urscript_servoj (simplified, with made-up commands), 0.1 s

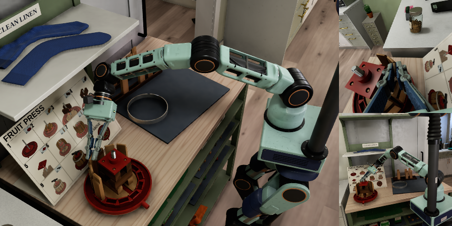R joints -25 58 -22 61 78 77 68, 631 388 164, -8 81 -58, 99 10 0, 7. Torso joints 385. Base. Camera 155 1094 1108, 21 -70 -68, -96 -28 0
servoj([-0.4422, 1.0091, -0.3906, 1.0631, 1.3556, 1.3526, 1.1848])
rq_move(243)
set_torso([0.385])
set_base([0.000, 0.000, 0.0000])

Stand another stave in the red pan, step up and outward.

servoj([-0.4395, 1.0182, -0.3868, 1.0585, 1.3563, 1.3521, 1.1838])
rq_move(253)
